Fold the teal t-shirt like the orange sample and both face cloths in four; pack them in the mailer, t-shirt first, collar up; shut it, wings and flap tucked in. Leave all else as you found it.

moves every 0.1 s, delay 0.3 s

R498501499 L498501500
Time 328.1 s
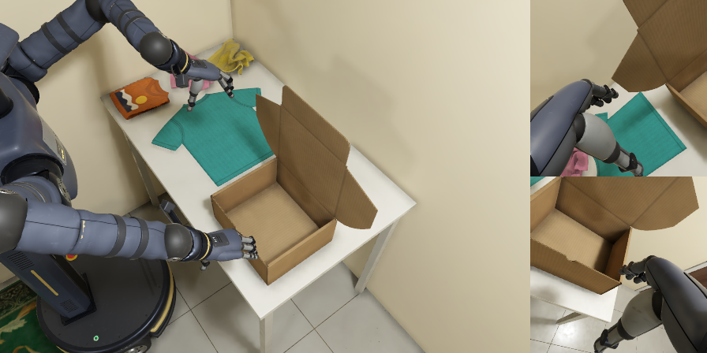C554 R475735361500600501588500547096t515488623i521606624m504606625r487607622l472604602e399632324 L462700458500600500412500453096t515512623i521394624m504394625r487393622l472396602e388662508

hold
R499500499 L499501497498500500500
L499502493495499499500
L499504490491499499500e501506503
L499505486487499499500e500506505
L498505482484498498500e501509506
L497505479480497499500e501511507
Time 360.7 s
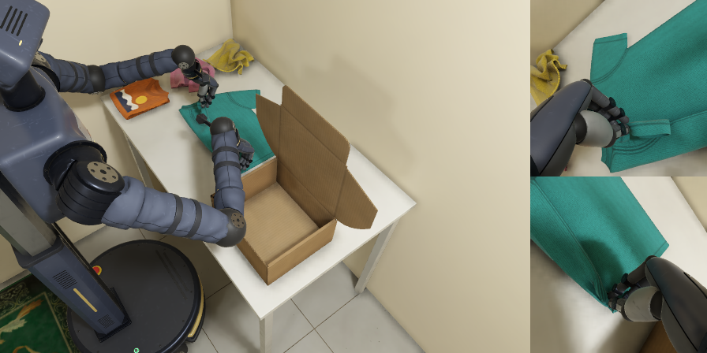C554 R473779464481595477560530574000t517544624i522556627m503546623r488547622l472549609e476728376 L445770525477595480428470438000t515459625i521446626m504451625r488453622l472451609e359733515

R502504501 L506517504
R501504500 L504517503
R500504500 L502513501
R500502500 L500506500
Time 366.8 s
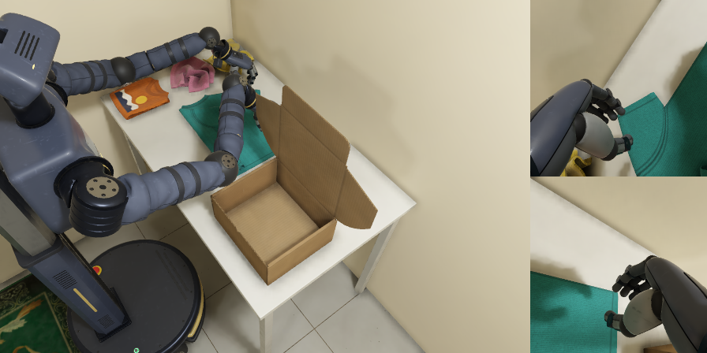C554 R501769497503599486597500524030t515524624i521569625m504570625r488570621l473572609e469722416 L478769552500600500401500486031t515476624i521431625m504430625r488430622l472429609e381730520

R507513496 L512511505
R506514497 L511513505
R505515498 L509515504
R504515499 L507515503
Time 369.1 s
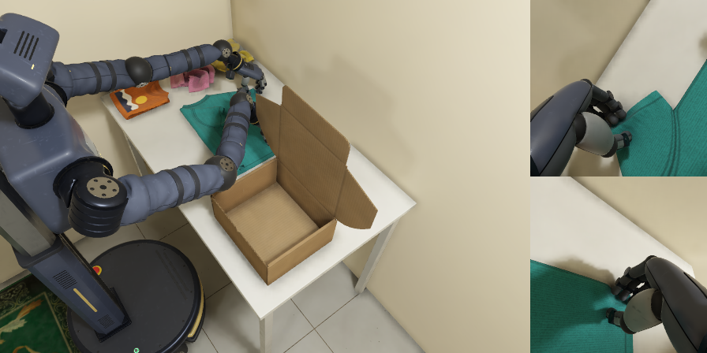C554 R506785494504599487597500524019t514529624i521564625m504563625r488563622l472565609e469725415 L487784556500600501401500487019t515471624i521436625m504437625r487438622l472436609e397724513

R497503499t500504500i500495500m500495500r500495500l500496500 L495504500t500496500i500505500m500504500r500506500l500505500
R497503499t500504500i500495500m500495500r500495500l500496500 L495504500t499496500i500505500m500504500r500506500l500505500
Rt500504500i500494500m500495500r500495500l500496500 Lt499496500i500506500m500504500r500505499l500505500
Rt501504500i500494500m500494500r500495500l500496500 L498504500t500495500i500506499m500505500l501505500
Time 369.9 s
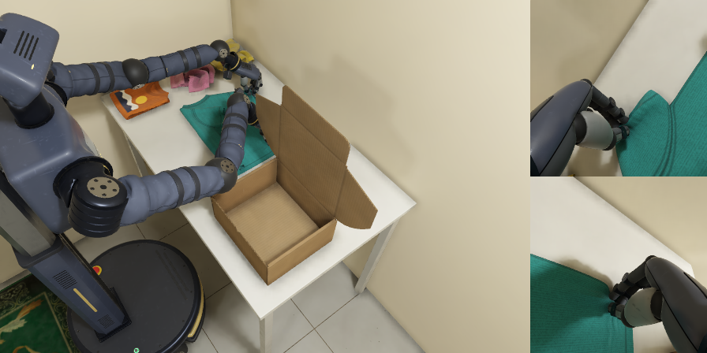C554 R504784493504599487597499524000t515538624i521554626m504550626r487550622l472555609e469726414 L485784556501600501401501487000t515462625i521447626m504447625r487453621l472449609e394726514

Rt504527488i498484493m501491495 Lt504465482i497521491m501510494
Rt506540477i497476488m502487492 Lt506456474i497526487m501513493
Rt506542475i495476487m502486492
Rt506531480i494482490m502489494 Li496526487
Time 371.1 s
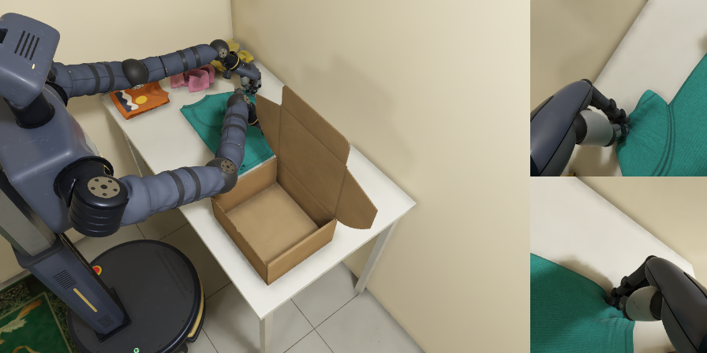C554 R504785493504599486597500524000t514553620i522546624m504546625r488547622l473549609e469726413 L485784555500600500401500487000t515459625i522448626m508449626r487453621l473451609e392727515

R497495498501500498500 L487484492500498498500
R497496497500500498500 L486485490501498497500
R496496497500500497500 L484486488501498497500
R495497497501499497500 L482487487500497497500
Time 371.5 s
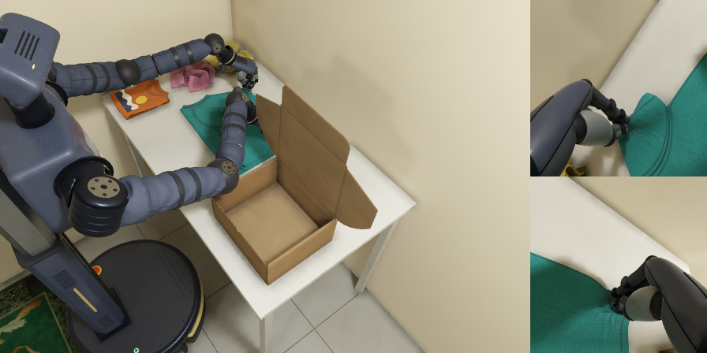C554 R503782493505599487597498524000t514554620i522546624m504546625r488547622l473549609e470726412 L482775553502600501401502485000t515459625i522448626m508449626r487453621l473451609e385730518

R496497498501499498500t501497501i499500500m500502499r500504500l500504500 L484490489500497497500
Rt501495502i500501501 L491495493
Rt500495501m500502500
Rt500497500i501498499 L501500500
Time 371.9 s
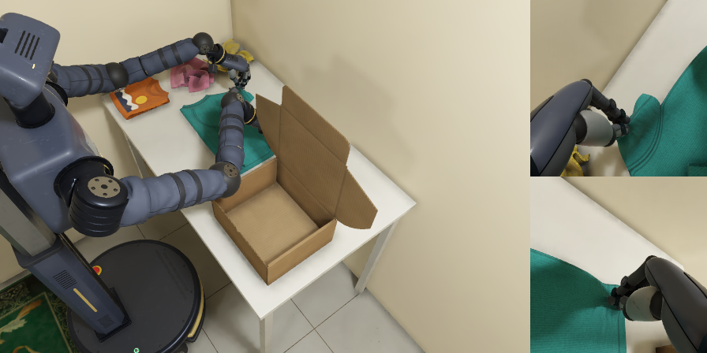C554 R502780492509599488597494525000t514554620i522546624m504546625r488547622l473549609e471727410 L475769548507600502402507481000t515459625i522448626m508449626r487453621l473451609e373735520

R500500500t499491501i501502500m500502501
Rt498492501i501502501
Rt498494501i501503501
Rt497495501i502503501
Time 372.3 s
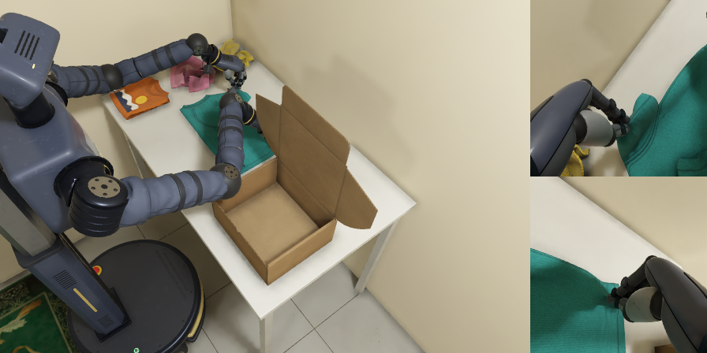C554 R502780491510599488597493525000t514552620i523548625m503548625r488551622l473552609e471727410 L473767547508600503402509480000t515459625i523448626m508449626r487453621l473451609e370737520

R500499500t497494501
Ri502504501
Rt496494501
Rt496494501m499503502
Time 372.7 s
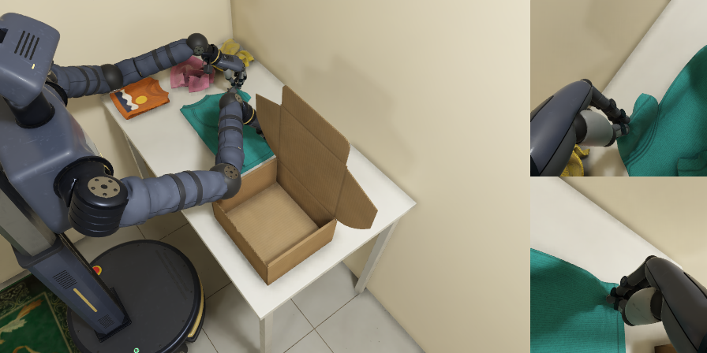C554 R501780491510599488597493525000t514550619i524547625m503547624r488551622l473553609e471727410 L473767547508600502402509480000t515459625i523448626m508449626r487453621l473451609e370737520

Ri502505502
Rt495493501
hold
hold
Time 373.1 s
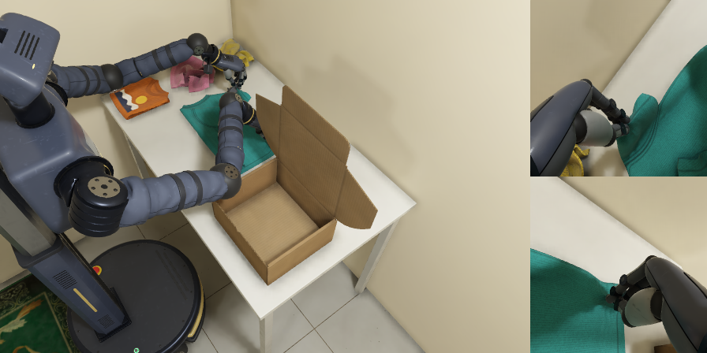C554 R501780491510599488597493525000t514550618i524547624m503547624r488551622l473553609e472727410 L473767547508600502402509480000t515459625i523448626m508449626r487453621l473451609e370737520

hold
hold
Ri500499500m500503501
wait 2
Rm500502501
Rt495496502
Ri499500500
hold
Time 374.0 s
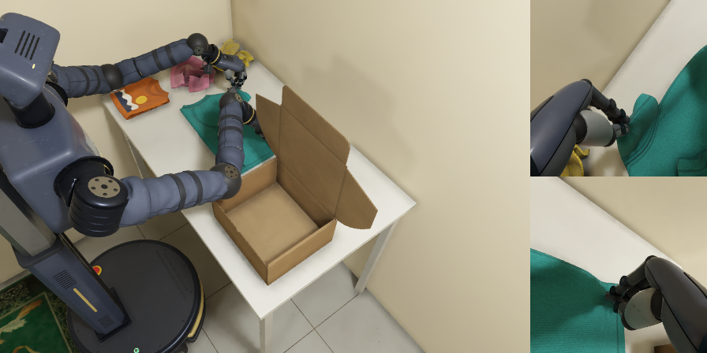C554 R501780491510599488597493525000t514548618i526551626m503548625r487551622l473553609e472727410 L473767547508600502402509480000t515459625i523448626m508449626r487453621l473451609e370737520

Ri499499500
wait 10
Ri499498499
hold
hold
hold
R500500500501501500500i500499500
R501500501502501501500t495491502i500503501m499506501r500504500l499505501
R502500501502501502500t494480503i501511503m500514502r500512500l498513501
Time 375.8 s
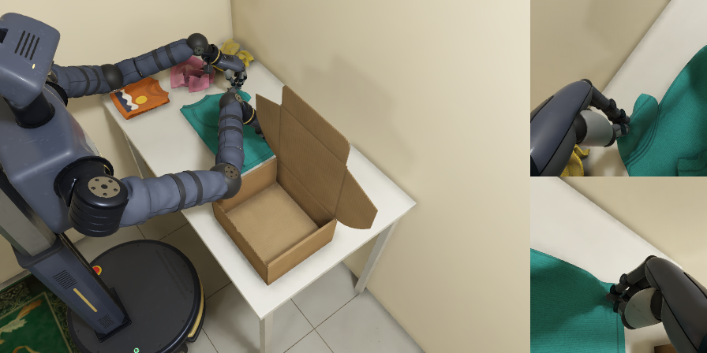C554 R501780491510599488597493525000t514548618i525551626m503548625r487551622l473553609e472727410 L473767547508600502402509480000t515459625i523448626m508449626r487453621l473451609e370737520

R503500501503501503500t494473503i500519503m499518502r500515500l499518500
R503500502503501503500t498478502i499518501m501514500r500516500l501516500
R503500502503501503500t502489501i499513500m501512499l501509499
R502500502503501503500t503496501i498506498r500507500l501505500
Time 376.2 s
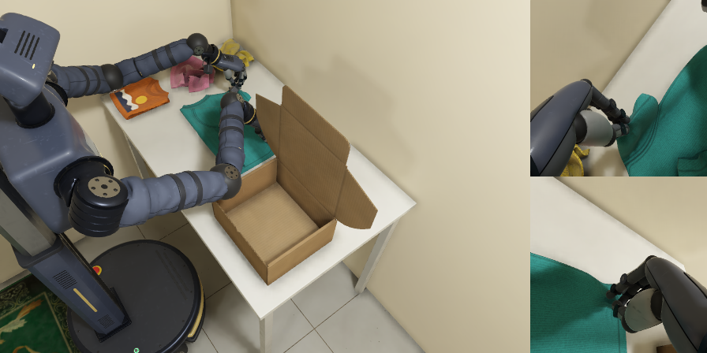C554 R502780492508599490597494524000t512541620i525554627m503553625r487555622l472558610e472727409 L473767547508600502402509480000t515459625i523448626m508449626r487453621l473451609e370737520

R502500502503502503500t503500501i498501498r500503500
R502500502503501503500i498499498
R501500502503501502500t502501501
R502505501i499500500
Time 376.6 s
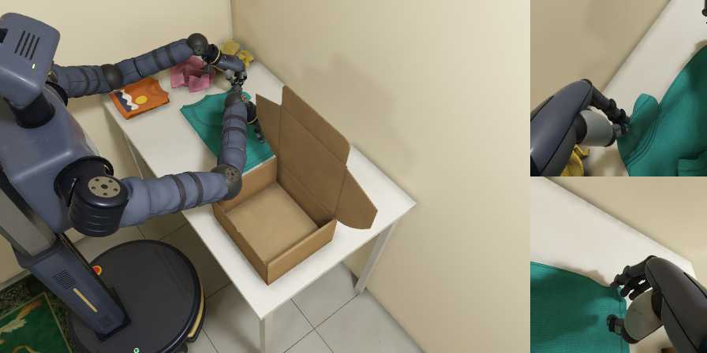C554 R503780493503600495598498522036t511521622i524573628m504570625r487571622l472573609e472727409 L473767547508600502402509480000t515459625i523448626m508449626r487453621l473451609e370737520

R502510501i499500500
R501511501t501500501
R500509500
R500507500
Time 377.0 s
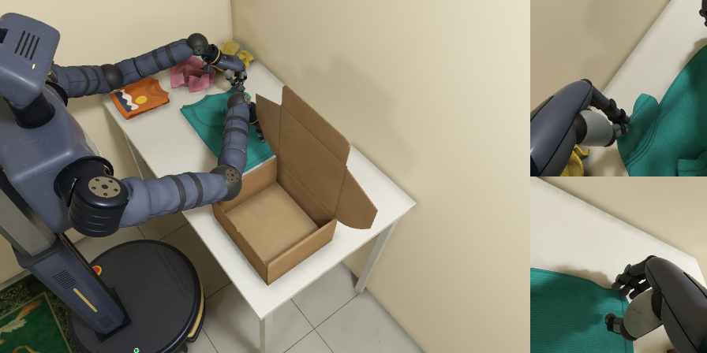C554 R504781494500600498598500520035t513521623i522572626m504572625r487573622l472575610e472727409 L473767547508600502402509480000t515459625i523448626m508449626r487453621l473451609e370737520

R500505500t501501500i499500499
hold
Rt502501500
Rt502501501
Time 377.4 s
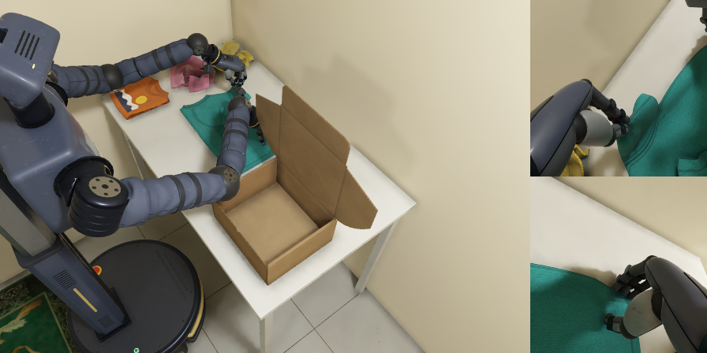C554 R504785494501600498598500520035t514521624i521571626m504572625r487573622l472575610e470729409 L473767547508600502402509480000t515459625i523448626m508449626r487453621l473451609e370737520

Ri500501500
hold
Rm500501500
Rt501506500i500496500m500495500r500495500l500496500
R499503499
R498503499t501506500i500496500r500495500
R498503499t501506499i500496500m500495500r500495500l500495500
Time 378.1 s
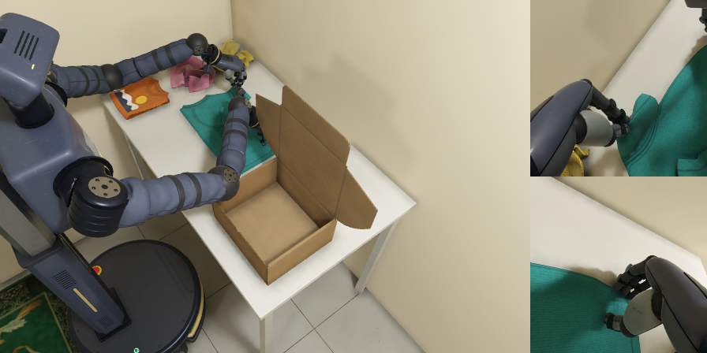C554 R504785494500600498598500520035t514522625i521572625m504572625r487572622l472575610e470729409 L473767547508600503402509480000t515459625i523448626m508449626r487453621l473451609e370737520

R498503499t501506499i500496500m500495500r500495500
R498503499i500496500m500495500r500495500l500495500
R498503499t501504500i500496500m500495500r500495500l500494500
R498503499i500496500m500495500r500495500l500494500
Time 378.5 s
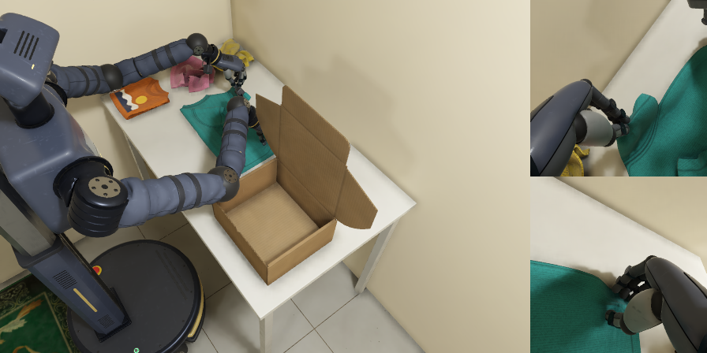C554 R503785494500600498598500520024t514527624i521567625m504565625r487566622l472569610e470729409 L473767547508600503402509480000t515459625i523448626m508449626r487453621l473451609e370737520

R498502498t501503500i500496500m500495500r500495500l500494500
R498503498t501504500i500496500m500495500r500494500l500494500
R498503499i500496500m500495500r500494500l500494500
R497503499t500503500i500495500m500495500r500494500l500494500
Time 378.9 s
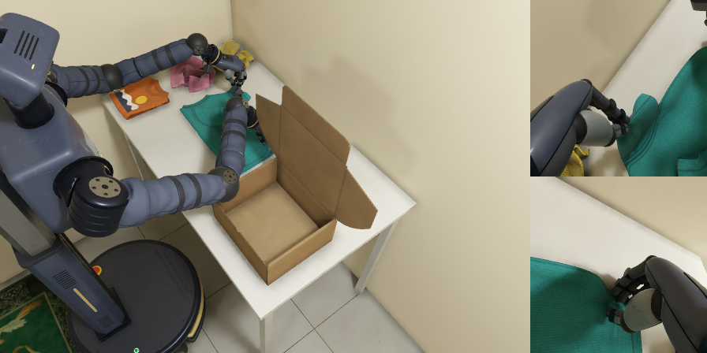C554 R502785494501600498598500520014t514532624i521562625m504559625r487559622l472562610e470729409 L473767547508600503402509480000t515459625i523448626m508449626r487453621l473451609e370737520

Rt500504500i500495500m500495500r500494500l501494499
R499503499t500504500i500495500m500495500r500494500l501494499
Ri500495500m500495500
Rt501505500i500494500m500495500l500497500
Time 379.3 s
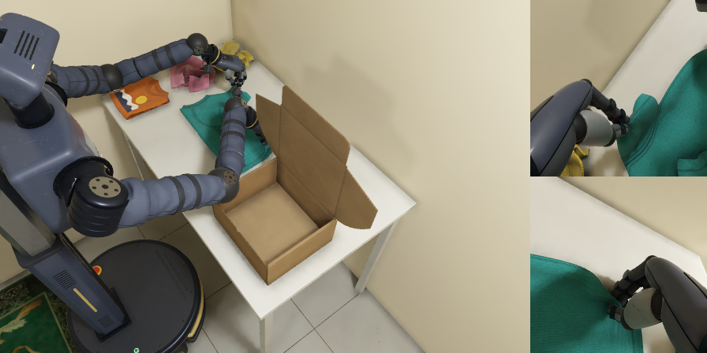C554 R501785494501600498598500520006t515535624i521558625m504554625r487553622l472555610e470730408 L473767547508600503402509480000t515459625i523448626m508449626r487453621l473451609e370737520

Rt501506500i500493499m500498500
Rt501503499m500498499
Rt501511497i500492498m501495498
Rt502519493i499489496m501492497
